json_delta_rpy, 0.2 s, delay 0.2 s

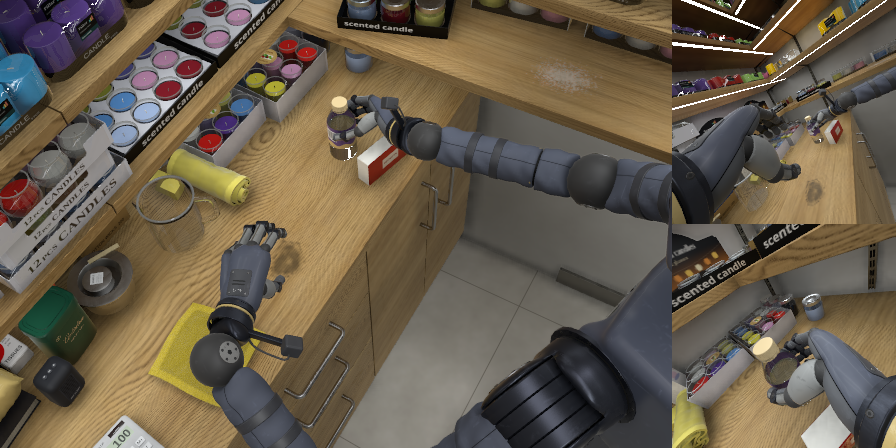R 814 5 90, 59 65 -47, 74 -67 0, 58, tips 15 10 124, 21 82 125, 4 85 125, -12 85 122, -26 83 111. L 527 316 233, 40 -58 -71, -58 44 -69, 59, tips 15 -10 125, 21 -84 126, 4 -84 125, -12 -85 122, -27 -84 111. Camera -73 533 1211, 50 -27 -82, -57 -82 -7

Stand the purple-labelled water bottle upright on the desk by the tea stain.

{"right": {"grip": 0.49, "thumb": {"thumb_x": 0.0, "thumb_y": 6.1, "thumb_z": 0.0}, "index": {"index_x": 0.1, "index_y": -5.2, "index_z": 0.0}, "middle": {"middle_x": 0.0, "middle_y": 0.7, "middle_z": 0.1}, "ring": {"ring_x": 0.0, "ring_y": -3.2, "ring_z": 0.0}, "little": {"little_x": -0.2, "little_y": 4.4, "little_z": -0.5}}}
